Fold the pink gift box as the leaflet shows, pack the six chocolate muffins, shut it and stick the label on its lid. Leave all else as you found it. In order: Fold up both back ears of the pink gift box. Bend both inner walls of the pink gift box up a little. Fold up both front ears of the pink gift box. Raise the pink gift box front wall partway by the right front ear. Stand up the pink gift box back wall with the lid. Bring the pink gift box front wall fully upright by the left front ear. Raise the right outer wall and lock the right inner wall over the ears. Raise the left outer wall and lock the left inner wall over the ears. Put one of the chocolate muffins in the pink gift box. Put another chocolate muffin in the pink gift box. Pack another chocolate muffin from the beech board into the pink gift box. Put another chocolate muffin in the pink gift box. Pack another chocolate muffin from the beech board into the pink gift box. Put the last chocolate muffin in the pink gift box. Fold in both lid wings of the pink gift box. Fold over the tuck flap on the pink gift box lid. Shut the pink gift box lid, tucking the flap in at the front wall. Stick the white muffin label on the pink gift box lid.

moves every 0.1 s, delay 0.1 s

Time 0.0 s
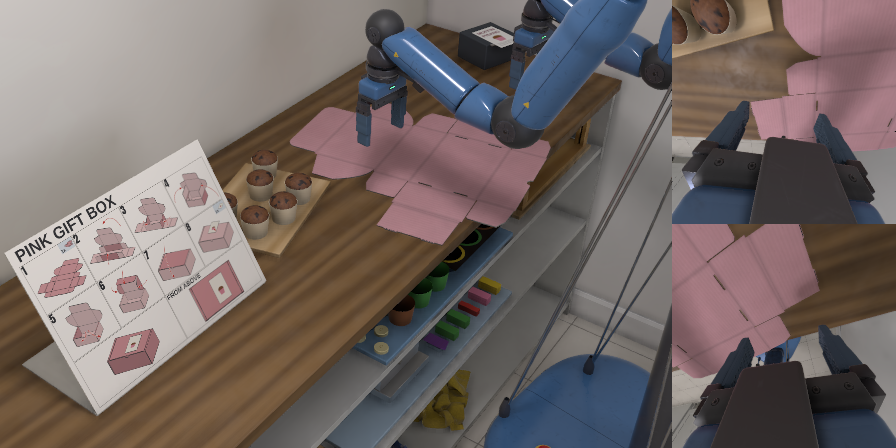C537 R610753716500600500570500571094e667718665 L520749647500600500570500572094e579713598

hold
B500496504
B501487515
B502473529
L502499502 B503461541
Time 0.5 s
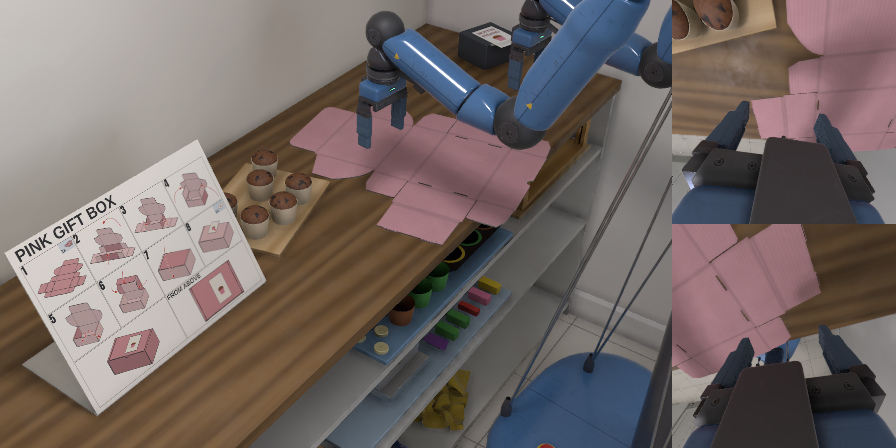C537 R607753717500600500567499575094e668718670 L521749644500600500567499575094e583713599

B504453550
B505448556
B506446559
B506449557
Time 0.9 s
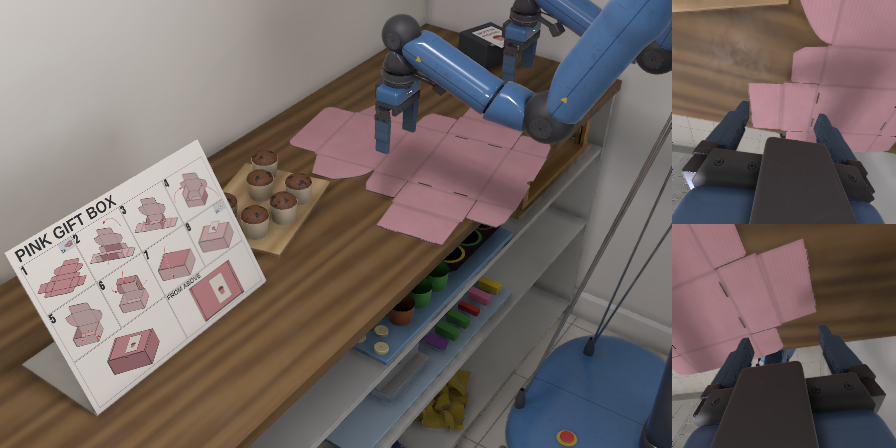C537 R604753724500600500555500583094e669718683 L529748640500600500555500583094e593713602

B505455550
B503465540
B502476527
B501489513
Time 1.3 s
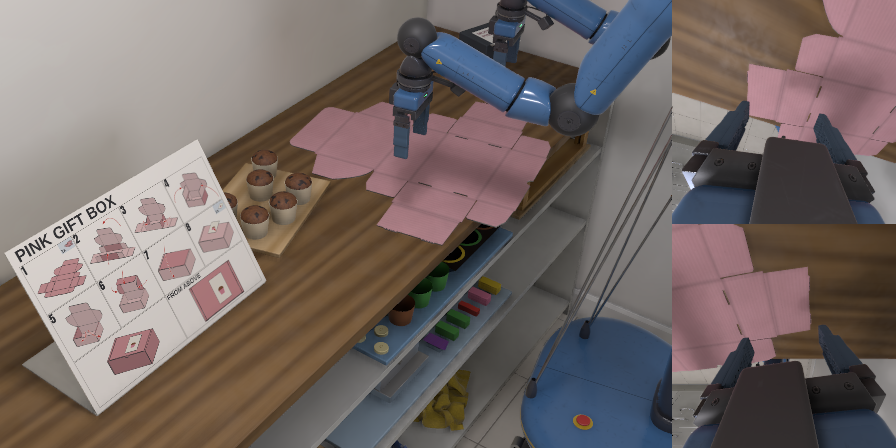C537 R597753731500600500542500591094e668718702 L535749636500600500542500591094e607713609

hold
hold
hold
hold
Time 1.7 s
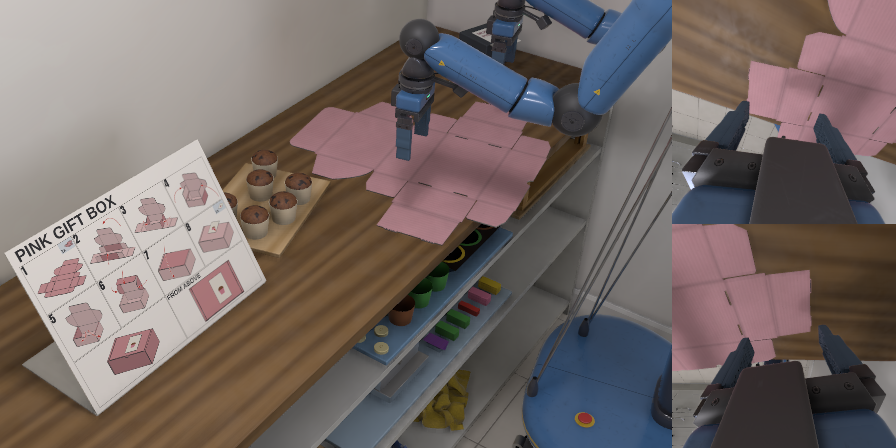C537 R597753730500600500542500591094e668718702 L535749635500600500542500591094e607713609

R501500502
hold
hold
hold
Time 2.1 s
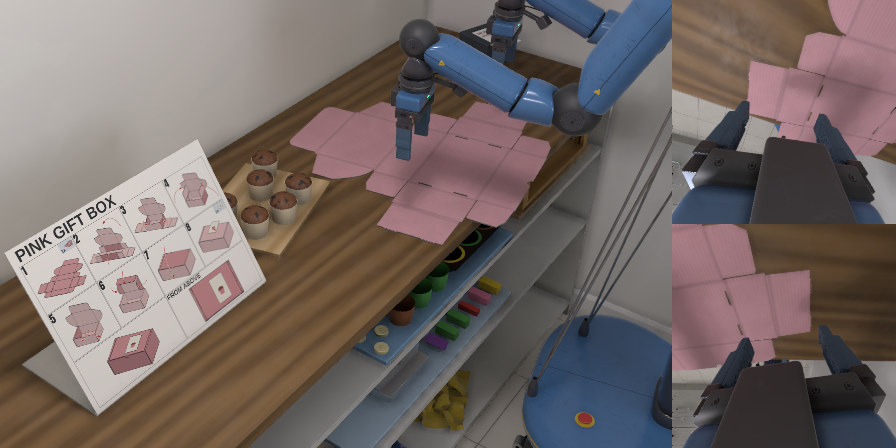C537 R597753731500600500542500591094e668718702 L536749636500600500542500591094e607713609

hold
R486507503501501502460 L491510503501501502460
R473516508502501503460 L482520508502501504460
R468519510502501504460 L478524511502501504460
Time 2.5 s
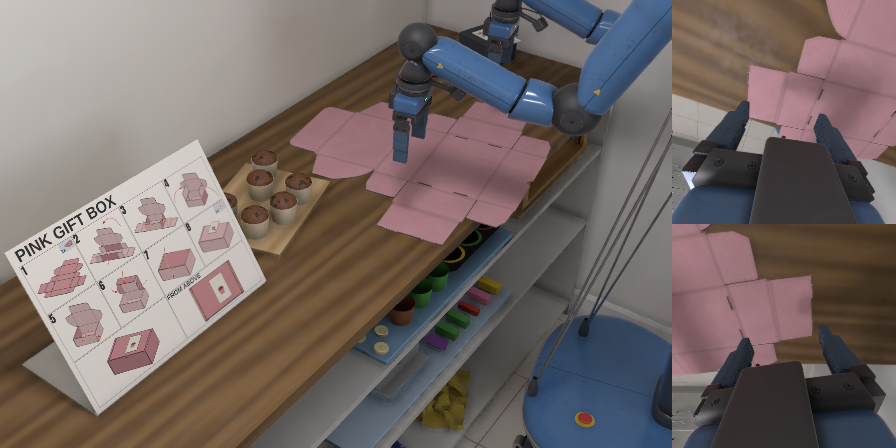C537 R593755731498600501543500590094e667718703 L533752636498600501543500590094e607713609

R467519510502501504500 L477524511502501504460
R467518509502501505460 L478524510502502505460
R468517509502502505460 L479523509502502505460
R469517509502502505460 L480523509502501505460
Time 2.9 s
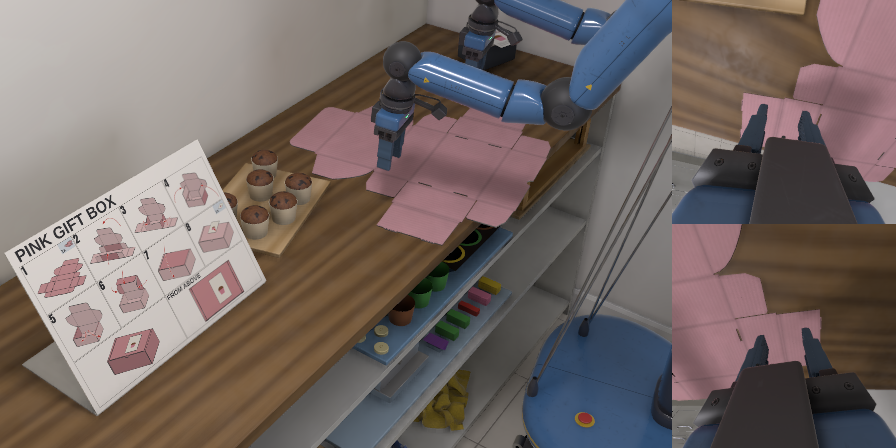C537 R577765736492600504545500589035e656715706 L522764642492600504545500589031e602710611

R469518509502501505465 L481524509502501505469
R473523508502501504500 L484527508502501504500
R479528506502501503500 L488529506502501502500
R488532503 L494531503
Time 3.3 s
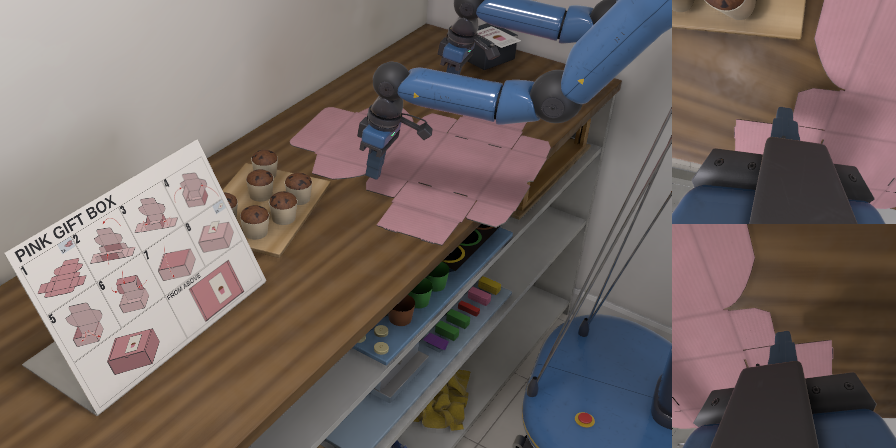C537 R566775740487599507546500589000e648711708 L515776645487599507546500589000e597707613

R495534501 L499531501500500501500
R499528500500500501500 L501525500
R501518499 L501517500
R501509500 L500508500
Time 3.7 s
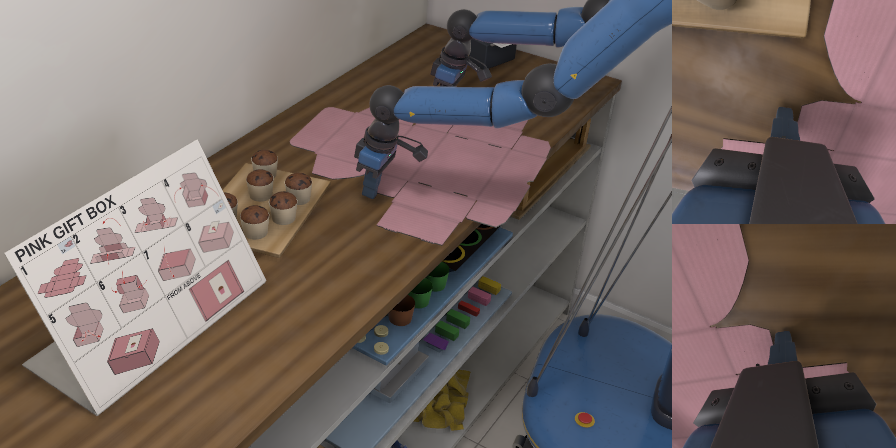C537 R564786740486599507546500589000e645709709 L515787645486599507546500589000e595706614

hold
hold
R499502495 L504503505
R497501490 L507502510
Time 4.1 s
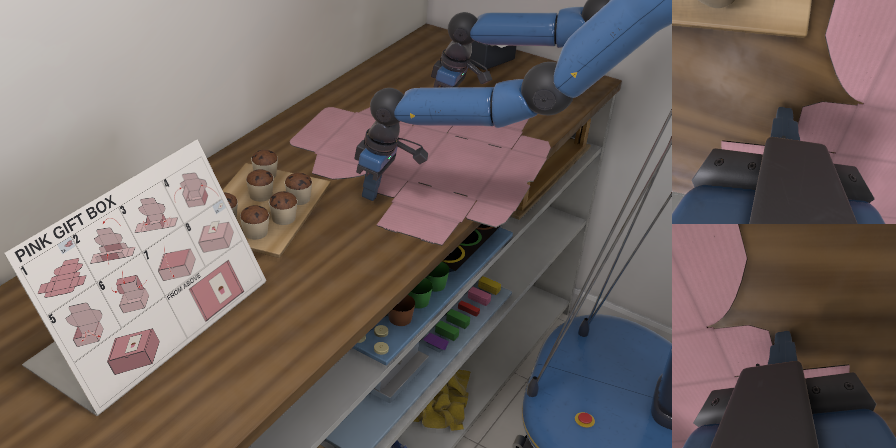C537 R564787740486599508546500589000e645709710 L515787645486599507546500589000e594705614

R496501489 L507501511
R497499492 L505500509
R498494495 L503494505
R497487495 L503487506
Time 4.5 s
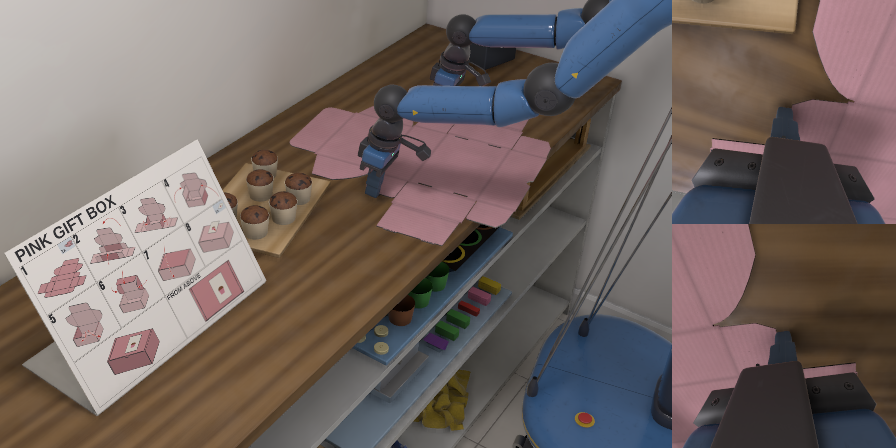C537 R563787737486599508546499589000e645709708 L517787648486599506546501589000e596706615

R497482493 L504482507
R497481491 L506482509
R495482488 L507482511
R495484489 L506485510
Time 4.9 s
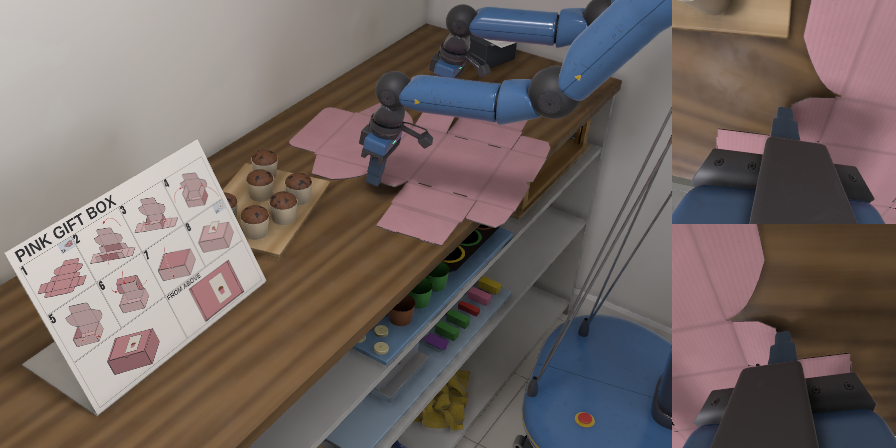C537 R562779736486599509546499589000e646710707 L517779650485599506546501589000e598707615

R501495501 L500496499
R507508514 L494509486
R507522513 L493522487
R503530504 L498530496
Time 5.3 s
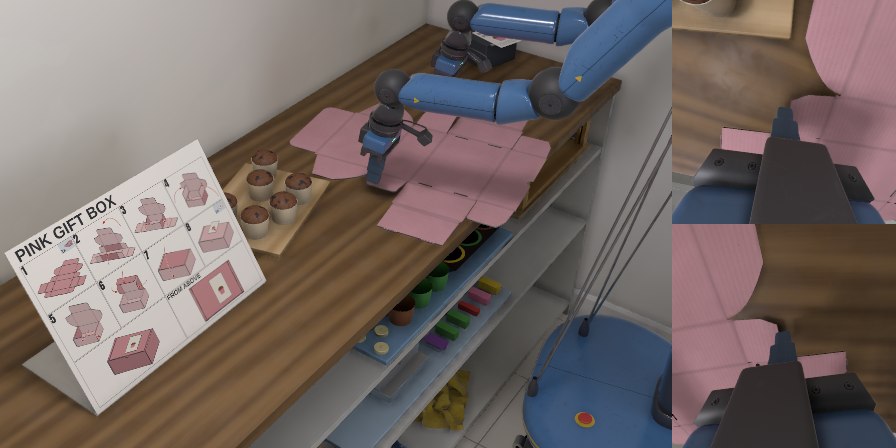C537 R563779738486599508546500589000e646710708 L516780648486599507546500589000e598707615

R499520497498500501500 L502519503502500499500
R496503493496500502500 L504503507504500498500
R495488491493500504500 L505488509508500497500
R495481488489500506500 L507481511511501495500
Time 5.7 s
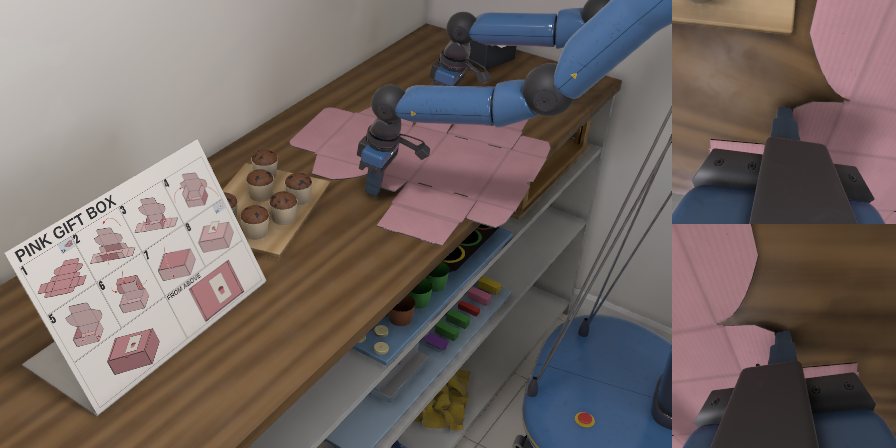C537 R562784736483599502546506588000e646710709 L517784649489599513546493589000e596706614

R493478483487500507500 L509479516513500494500
R490479479488500506500 L512480521512500493500
R488483475491500504500 L514483525508501495500
R487487473 L513487527504501498500
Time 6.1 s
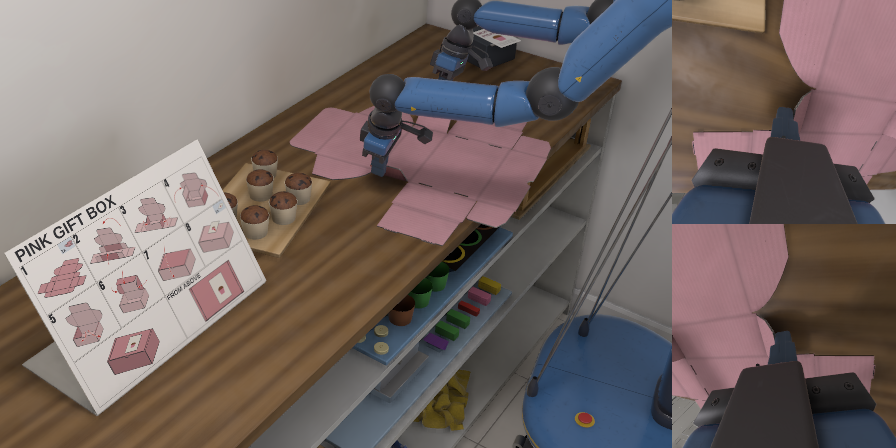C537 R559776730475596487545523586000e648710709 L521776656497596528545477586000e596707613

R487495473501500499500 L513495527500500500500
R487504474504500498500 L514504526496500502500
R488513477506500497500 L513513523493500503500
R491519481508500496500 L510520519492500504500
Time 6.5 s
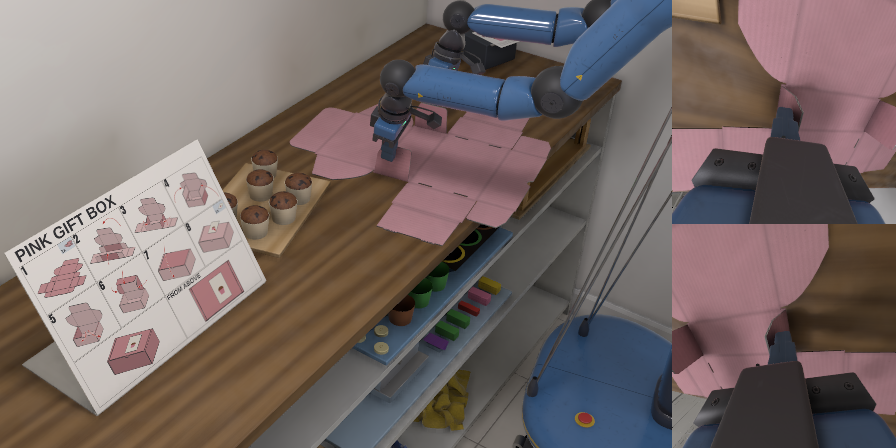C537 R553777717478597491546519587000e643709705 L527776668495597523546481587000e600708618

R493524487508500496500 L506524513493500504500
R496525492506500497500 L503525508494500503500
R498516496 L501516503
R500505499501500500500 L501505501
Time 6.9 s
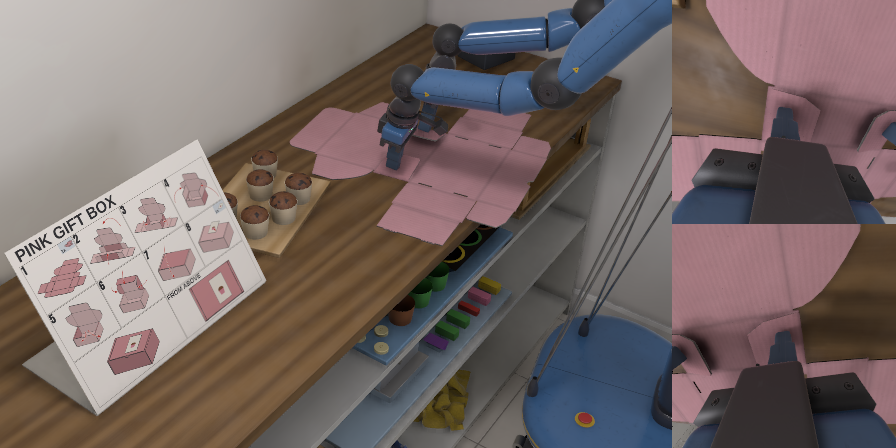C537 R550785713482598499546509588000e637705702 L529785672491598515546491588000e600706623

hold
hold
R508488515497500501500 L494489487502500499500
R518476530495500502500 L488478472504500498500
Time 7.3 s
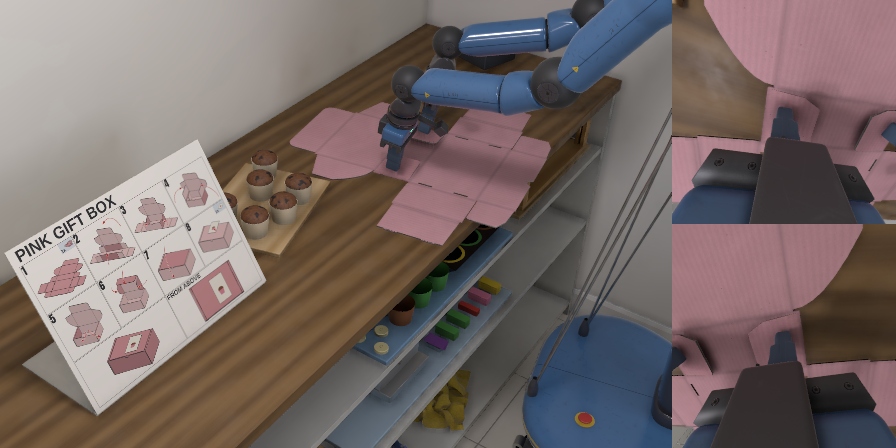C537 R552784715481598498546510588000e639707703 L528784670491598516546490588000e600707621

R530479535498500501500 L489480461
R541490533501500499500 L495489455500500500500
R548498530503500499500 L501496451498500501500
R550500528504500499500 L505500451497500501500
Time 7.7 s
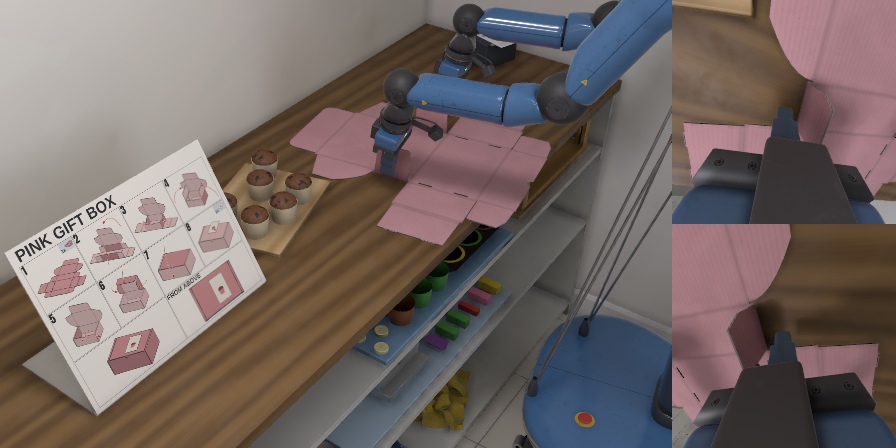C537 R568778729481598498546511588000e655714705 L525778652491598518546488588000e604711612

R551501527504500498500 L507502451497500501500
R550502527504500497500 L507502451497500502500
R550502527504500498500 L507502451496500502500
R549503527504500498500 L507501451496500502500
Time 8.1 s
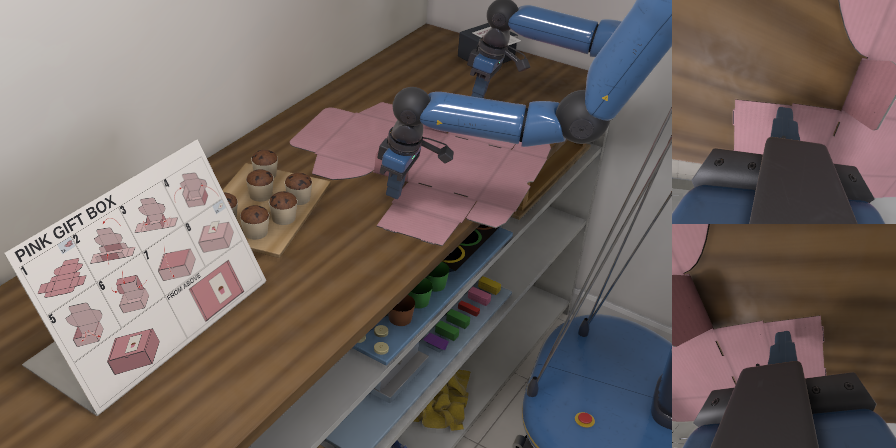C537 R590779741484599504546505588000e671719703 L528779630489599513547493588000e612715604

R544510524503500498500 L507501451496500502500
R536516519503500498500 L507503453497500501500
R521519511 L506512460497500501500
R506517504 L504521471
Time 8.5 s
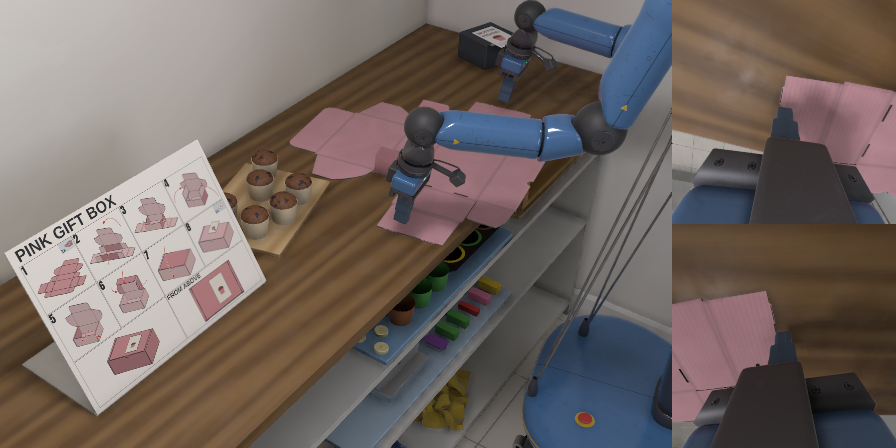C537 R606785749486599507546500589000e680721700 L530781610487599509547498588000e618718598

R500510500 L502520485
R499503499 L500514496
R497502495 L502507505
R494502490 L504502511
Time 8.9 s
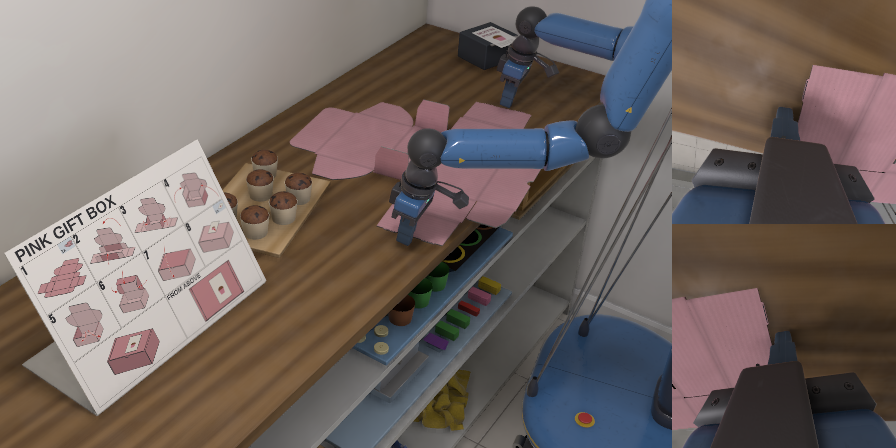C537 R606787749486599508546500589000e680720700 L531787606486599508547499588000e618718597

R494501489 L505502511
R495499492 L503500508500500500500
R496493494 L502494505
R497486494 L502486505
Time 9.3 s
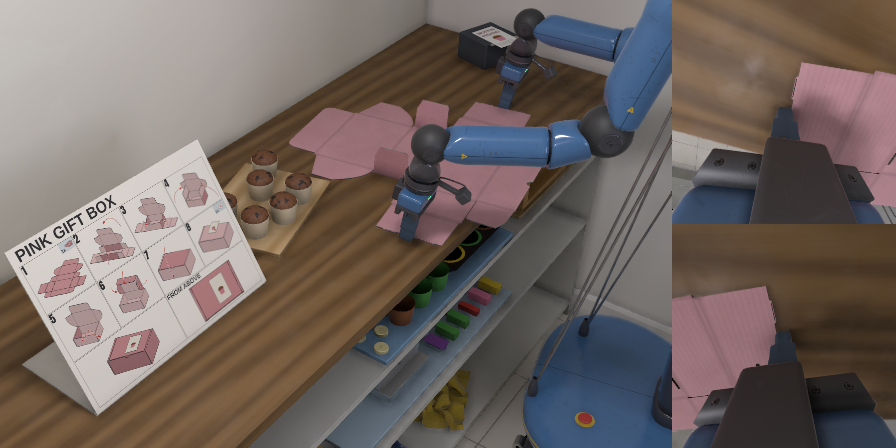C537 R604786746487599509546498589000e680721699 L532786609485599506547501588000e620718598

R497480492 L505480508
R496477490 L506477510
R494477487 L508478513
R492479484 L509480516
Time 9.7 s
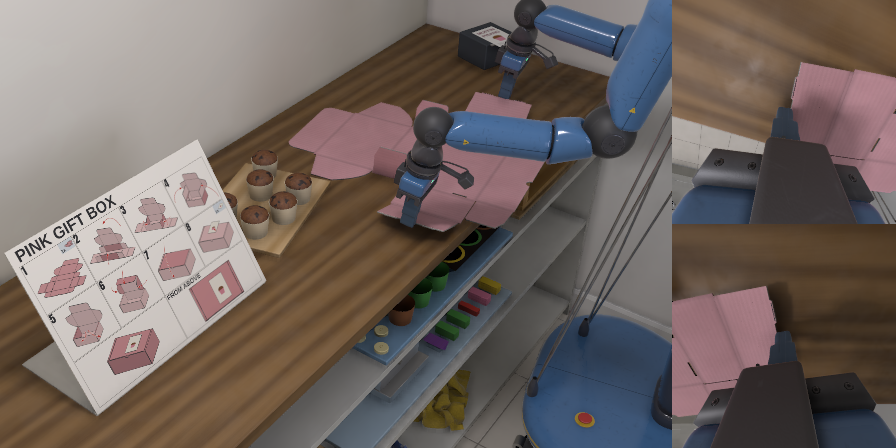C537 R603778744487599509547498588000e680721699 L533777610485599506547502588000e621718598

R491481481 L510482519
R491484483 L510486518
R499491498 L502492502
R510498515 L495499483
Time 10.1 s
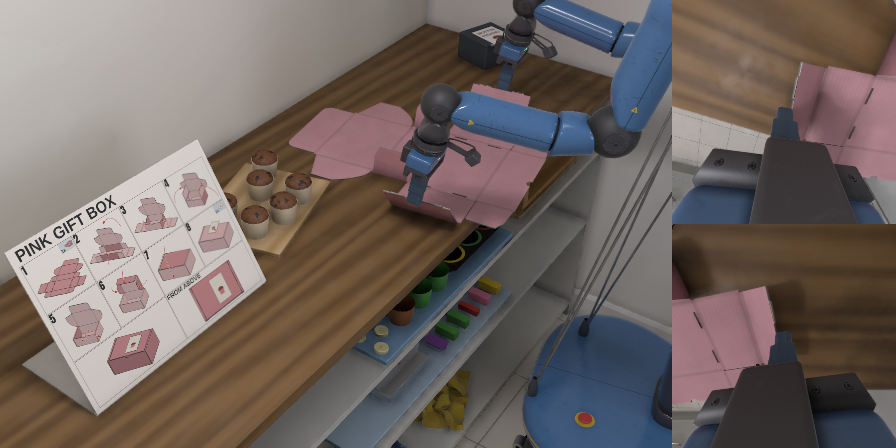C537 R601769739487599508546499589000e679721698 L536769615486599507547501588000e623719599

R526503514 L503503471
R538507502 L520507468
R537508484 L536508480
R530507469 L544507495
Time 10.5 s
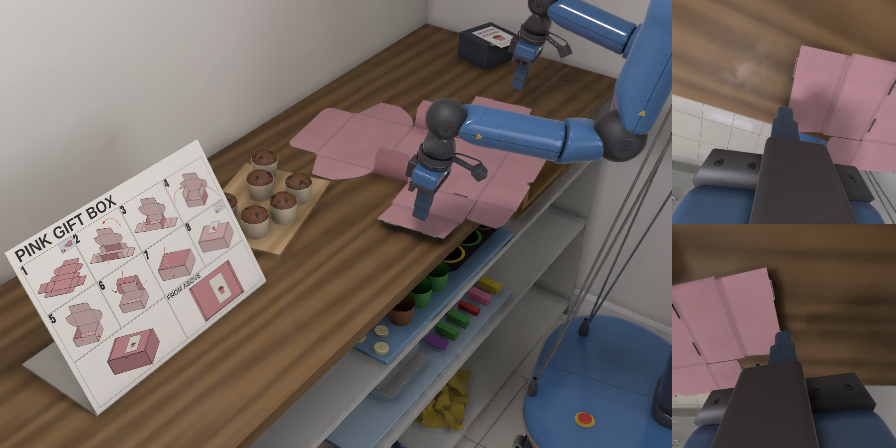C537 R612772742486599507547500589000e686721695 L540772604486599507547500588000e626720597

R524507461 L546507504
R518509460 L543508510
R505512459 L535511521
R492515461 L526515530
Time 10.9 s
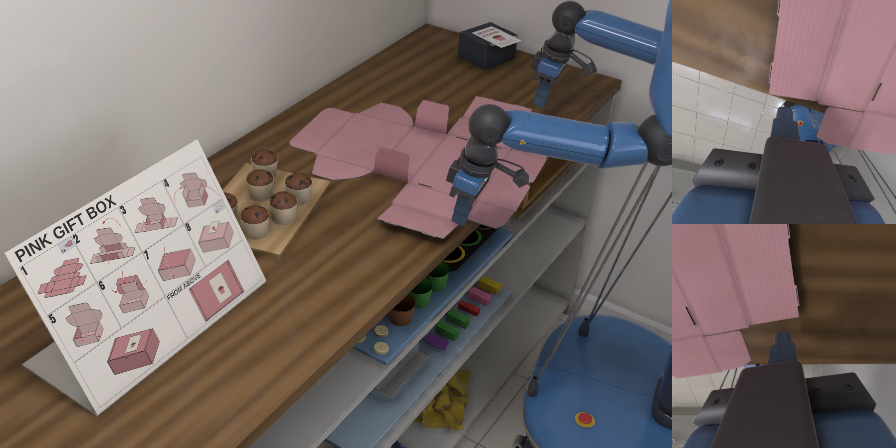C537 R622775724486599508547500589000e701720688 L560775607486599507547500588000e646721596

R487522469 L517523529
R487527479 L510528522
R492523489 L504523512
R497514497 L501514504
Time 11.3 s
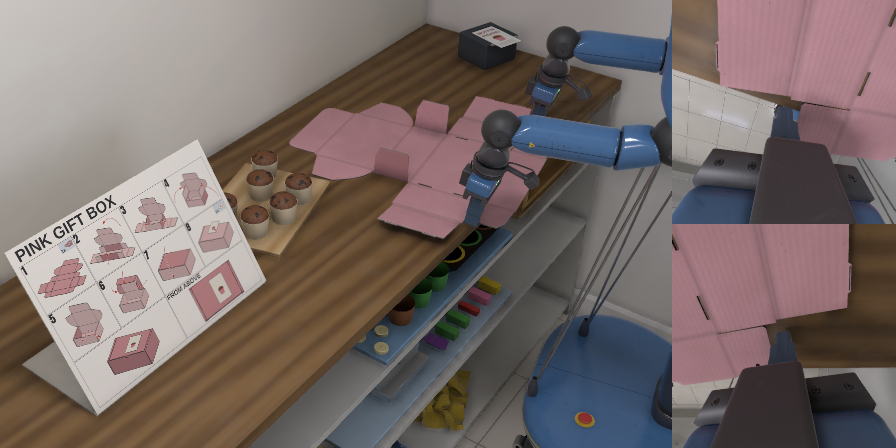C537 R616785713486599508546499589000e703720691 L567785618486599507547500588000e652720594

R500506500 L500506500
hold
hold
hold
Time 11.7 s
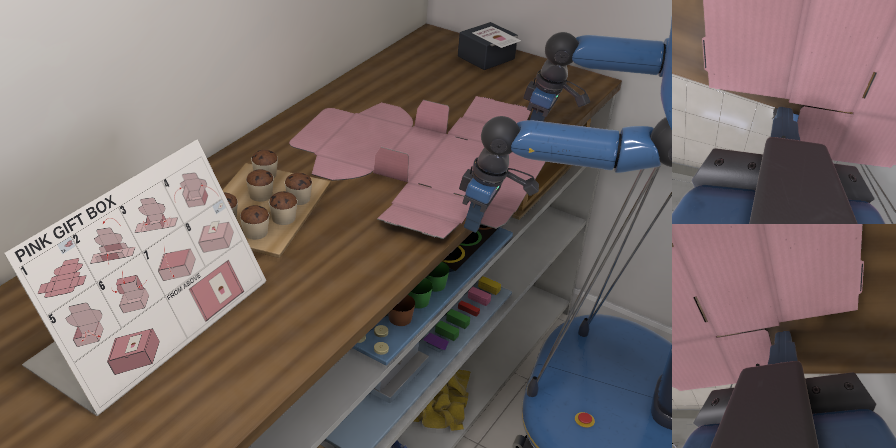C537 R616787712486599508546500589000e702720691 L567788618486599507547500588000e652720594

hold
hold
R498502494 L503499504
R496502489 L506499508
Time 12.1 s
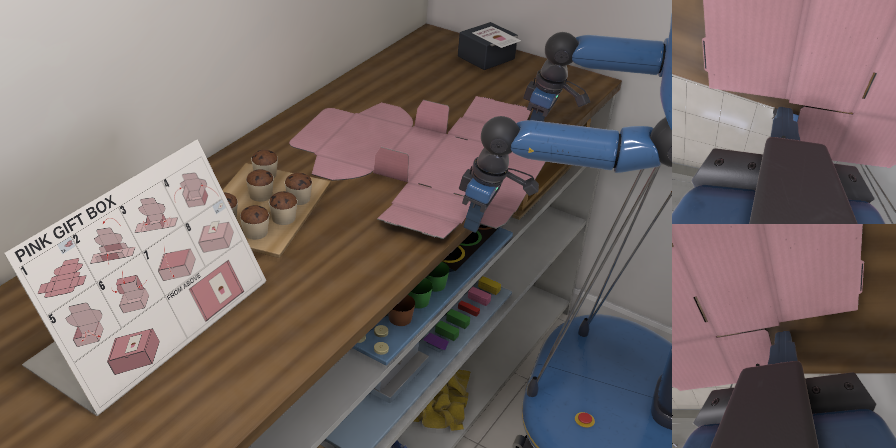C537 R616787712486599508547500588000e702720691 L567788618486599507547500588000e652721594

R495501489 L505499508
R496500492 L503498506
R496494494 L501493504
R496487494 L502487504
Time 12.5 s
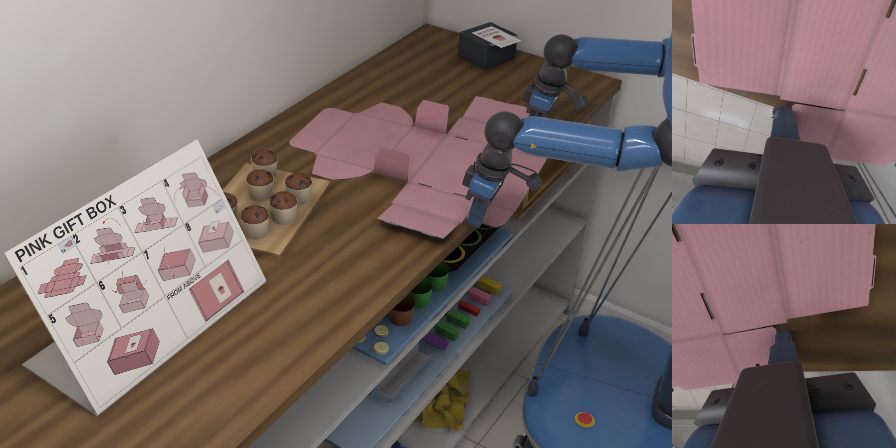C537 R615786709487599509547498588000e701720692 L568786620485599506546501589000e653720593

R495482493 L504483506
R495481491 L505483508
R494482489 L506483511
R495485490 L506486510
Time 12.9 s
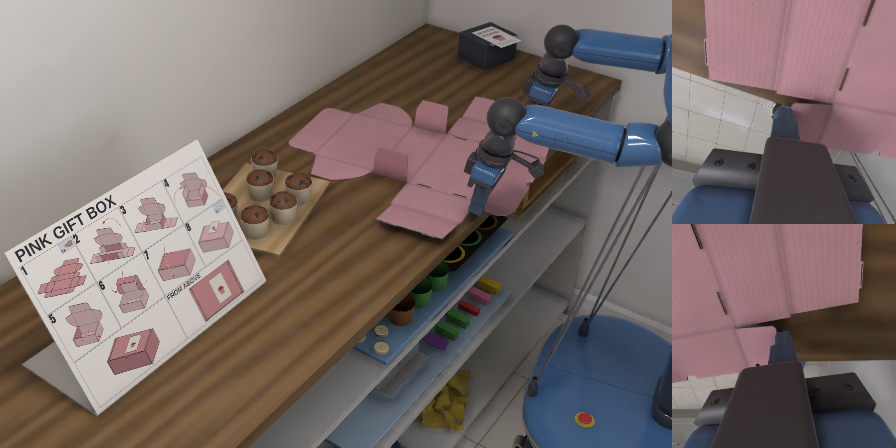C537 R614778707487599509547498588000e701720693 L569778623485599506546502589000e653720592

R500495501 L500497498
R506507514 L494509485
R506521513 L493522487
R503530504 L498530496
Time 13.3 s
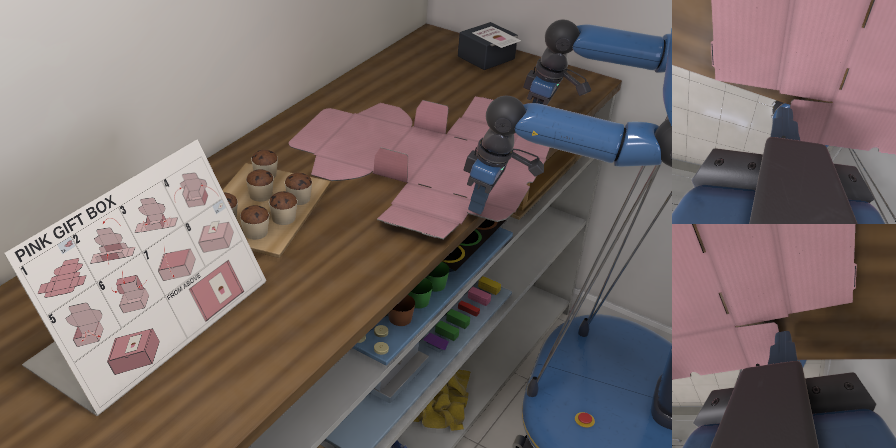C537 R615779710486599508546500589000e701720692 L568779620486599507547500588000e653720593

R499520497498500501500 L502520503502499499500
R496503493496500502500 L504503508504499498500
R495489491493500504500 L504489509507500496500
R494482488489500506500 L506482511511501495500
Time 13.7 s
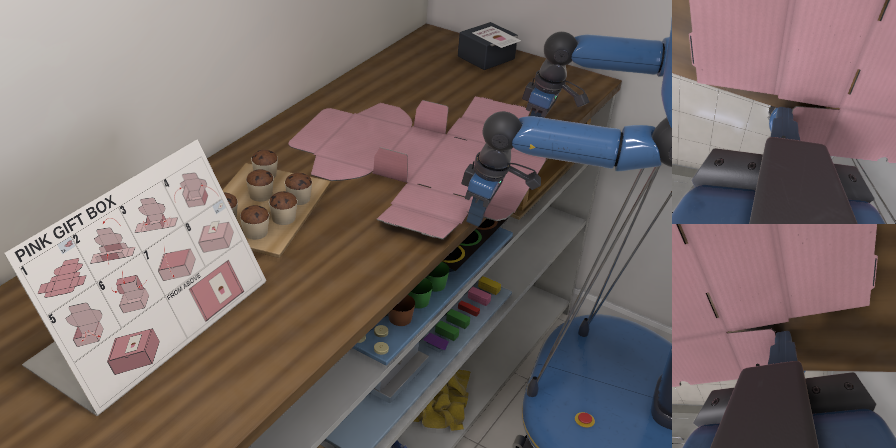C537 R614784708483599502546506588000e702720691 L569784622489599513546494589000e652720594

R492478483487500507500 L509479516513500494500
R490478479487500506500 L512479520512500493500
R487482475491500504500 L513483524509500495500
R485486473 L512487526504500498500
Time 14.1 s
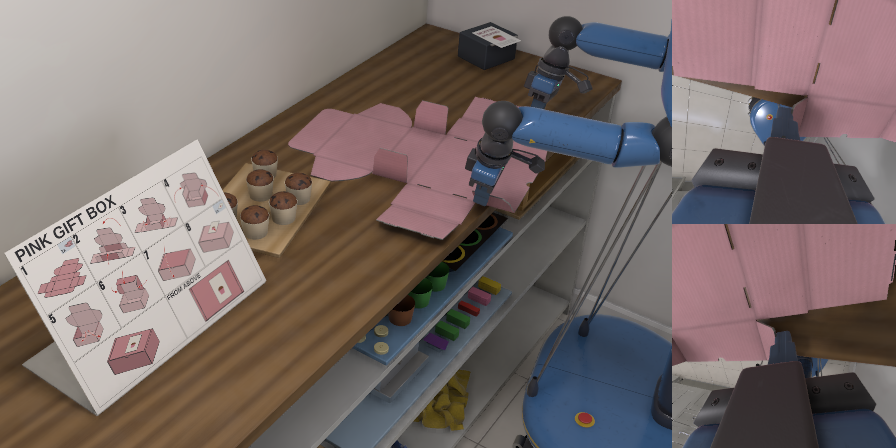C537 R611776702476596487545523586000e703720690 L573776628496596527545477586000e652720594

R486495473501500500500 L513496526499500500500
R488505474504500498500 L514504526496500502500
R489514477506500497500 L512513523494500503500
R490519481507500497500 L509519519493500504500
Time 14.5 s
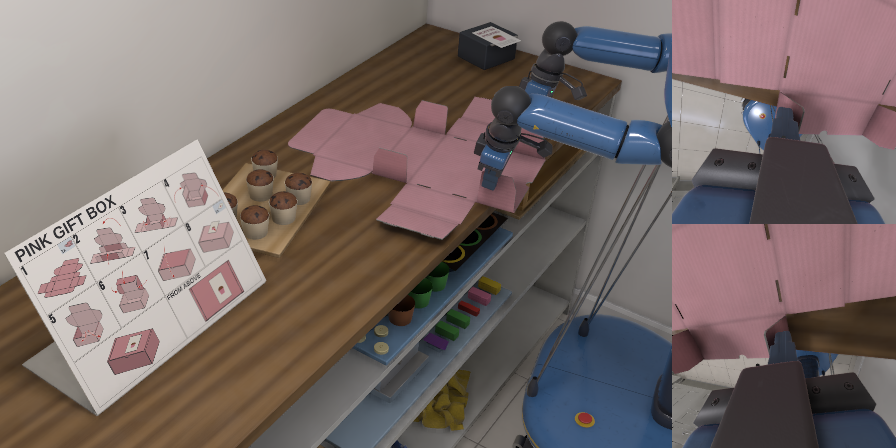C537 R604777689478597491546518587000e697721694 L579777640495597523545482587000e653720591

R493523487507500496500 L506524514493500504500
R496524493506500497500 L504525508494500503500
R498516497 L501516503
R501504501 L499503498
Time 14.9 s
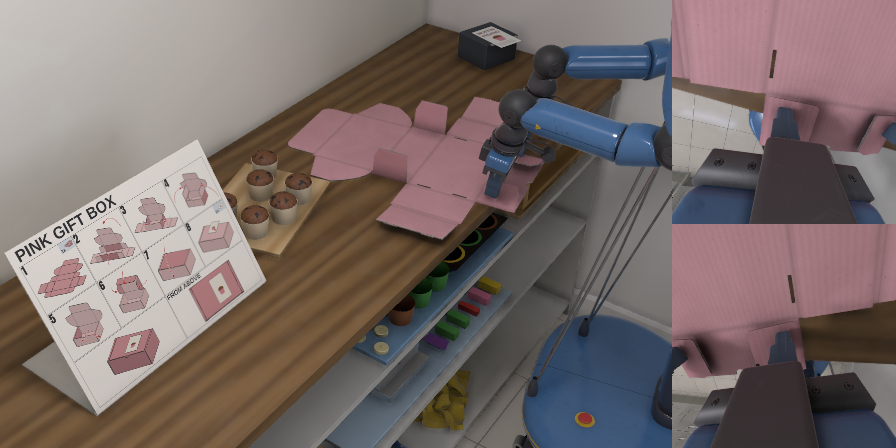C537 R602785685482598500546509588000e692721695 L581785644490598515546491589000e652720590

R506489512498500501500 L493488486503501499500
R513478522496500502500 L485475474503503497540
R524480523498500501500 L481469476496513497540
R533489518502500499500 L480470487487526497540
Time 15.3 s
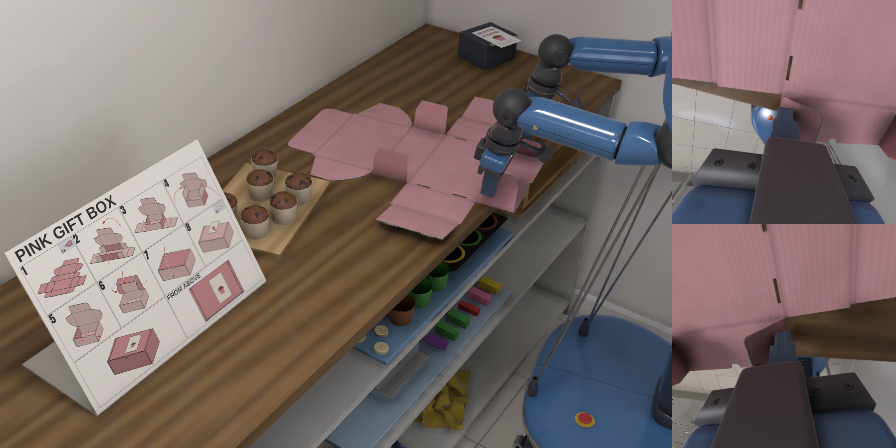C537 R608779692480598496546513588000e700720694 L576777636495599516553489584000e651721592

R540496509505500497500 L483477508485536498540
R542499500507500496500 L487486528489543499540
R536502491507500496500 L492496542494546500540
R526503485505500497500 L495503550498546500538
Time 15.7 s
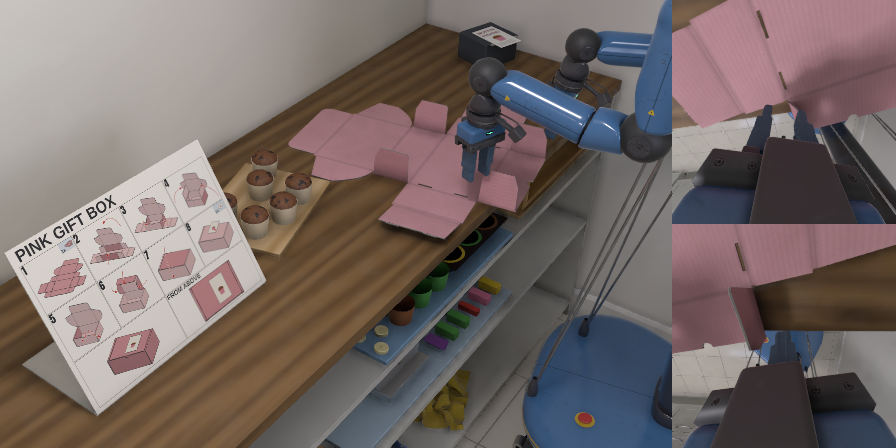C537 R625778692485599505547503588000e713717697 L570771646500600500592500539048e636721601

R513502489 L497506553500546500500
R503501496501500500500 L497507552500545500500
R500500499 L497512549500543500500
L497518542501537500500
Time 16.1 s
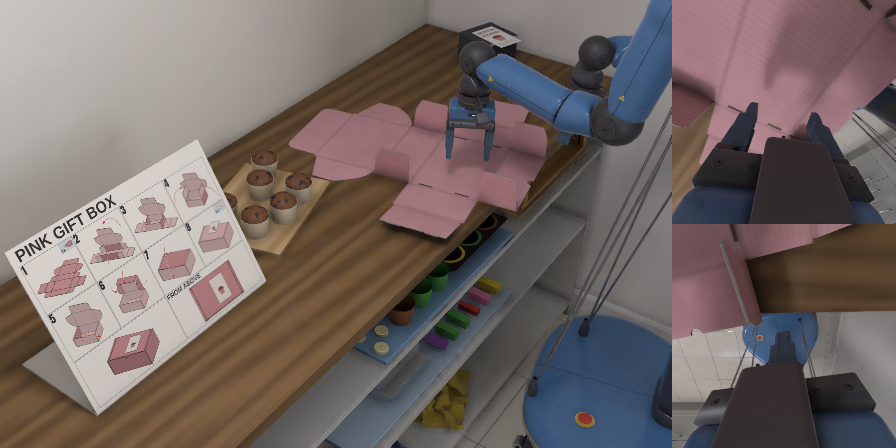C537 R628779689486599508547500588000e715717699 L569774666500600499598500480072e628719610

L498527525501522500500
R500500500 L499534508
L500530500
L500520499
